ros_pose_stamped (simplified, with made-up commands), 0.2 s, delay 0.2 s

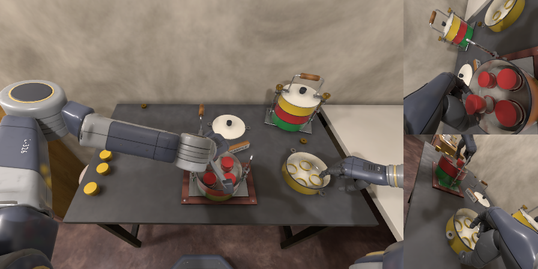R 376 -428 854, 14 21 -97, 54 80 25, 34, tips 15 13 124, 15 81 126, 7 43 74, -10 40 66, -22 39 59. L 438 -29 904, 25 24 -94, -67 75 1, 22, tips 14 -20 124, 16 -71 125, 6 -45 63, -10 -43 56, -22 -42 51. Base. Head 0 50. Camera 110 -2 1412, 64 0 -77, 0 -100 0
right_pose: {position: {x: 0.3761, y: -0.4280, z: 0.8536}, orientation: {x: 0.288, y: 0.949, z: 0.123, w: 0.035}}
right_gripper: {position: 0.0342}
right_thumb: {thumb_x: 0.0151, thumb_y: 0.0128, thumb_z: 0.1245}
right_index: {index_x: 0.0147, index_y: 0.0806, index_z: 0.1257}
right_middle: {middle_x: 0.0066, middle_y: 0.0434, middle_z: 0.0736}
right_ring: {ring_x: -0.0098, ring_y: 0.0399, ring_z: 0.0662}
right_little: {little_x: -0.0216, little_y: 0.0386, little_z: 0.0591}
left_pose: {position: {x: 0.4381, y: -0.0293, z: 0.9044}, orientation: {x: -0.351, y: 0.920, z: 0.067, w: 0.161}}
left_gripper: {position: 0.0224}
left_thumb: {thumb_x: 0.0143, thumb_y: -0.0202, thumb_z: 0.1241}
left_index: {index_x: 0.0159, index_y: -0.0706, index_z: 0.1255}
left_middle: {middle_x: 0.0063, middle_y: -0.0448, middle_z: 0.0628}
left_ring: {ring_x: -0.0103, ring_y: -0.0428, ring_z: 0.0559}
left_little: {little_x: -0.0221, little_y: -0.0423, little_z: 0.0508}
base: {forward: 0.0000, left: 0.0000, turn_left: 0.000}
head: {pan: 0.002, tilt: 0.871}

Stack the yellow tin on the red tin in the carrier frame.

right_pose: {position: {x: 0.3759, y: -0.4279, z: 0.8539}, orientation: {x: 0.288, y: 0.949, z: 0.123, w: 0.035}}
right_thumb: {thumb_x: 0.0153, thumb_y: 0.0129, thumb_z: 0.1245}
right_index: {index_x: 0.0147, index_y: 0.0813, index_z: 0.1257}
right_middle: {middle_x: 0.0066, middle_y: 0.0434, middle_z: 0.0737}
right_ring: {ring_x: -0.0098, ring_y: 0.0399, ring_z: 0.0663}
right_little: {little_x: -0.0213, little_y: 0.0389, little_z: 0.0583}
left_pose: {position: {x: 0.4385, y: -0.0291, z: 0.8877}, orientation: {x: -0.351, y: 0.920, z: 0.065, w: 0.160}}
left_gripper: {position: 0.0074}
left_thumb: {thumb_x: 0.0161, thumb_y: -0.0347, thumb_z: 0.1213}
left_index: {index_x: 0.0174, index_y: -0.0555, index_z: 0.1220}
left_middle: {middle_x: 0.0063, middle_y: -0.0448, middle_z: 0.0627}
left_ring: {ring_x: -0.0106, ring_y: -0.0423, ring_z: 0.0557}
left_little: {little_x: -0.0218, little_y: -0.0423, little_z: 0.0507}
base: {forward: -0.0002, left: -0.0001, turn_left: 0.000}
head: {pan: 0.001, tilt: 0.871}
